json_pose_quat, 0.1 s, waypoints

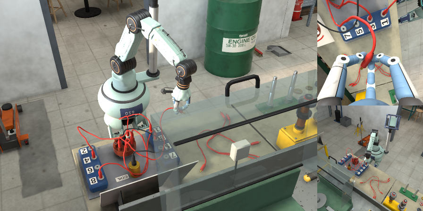R 445 137 265, -10 -10 -99, -66 75 -1, 6, tips 0 -16 146, 5 6 142, -6 7 141. Base. Camera 1617 -423 1280, -74 29 -60, 38 92 -3
{"arm": {"position": [0.445, 0.137, 0.265], "rotation": [0.066, 0.353, -0.933, 0.029], "gripper": 0.006, "thumb": [0.000, -0.016, 0.146], "index": [0.005, 0.006, 0.142], "middle": [-0.006, 0.007, 0.141]}, "base": [0.000, 0.000, 0.000]}

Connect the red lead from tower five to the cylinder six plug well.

{"arm": {"position": [0.469, 0.091, 0.328], "rotation": [0.039, 0.148, -0.988, 0.012], "gripper": 0.011, "thumb": [0.000, 0.008, 0.131], "index": [-0.014, -0.008, 0.125], "middle": [0.014, -0.008, 0.125]}}
